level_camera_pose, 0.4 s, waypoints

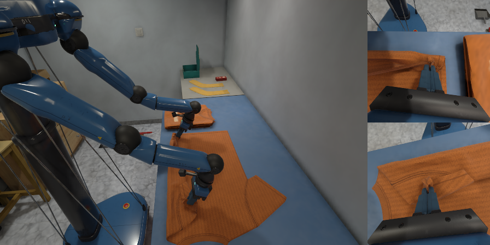R -11 712 503, -41 91 -1, -4 0 100, 5. L -73 713 976, -47 88 7, 15 1 99, 3. Base. Camera 1528, -3 54 84, 100 6 0
R497678376459591499496500600005 L482678494453588507515501599003 B500500500

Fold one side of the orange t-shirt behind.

R497678376459591498496500600019 L482678494453588507516501599019
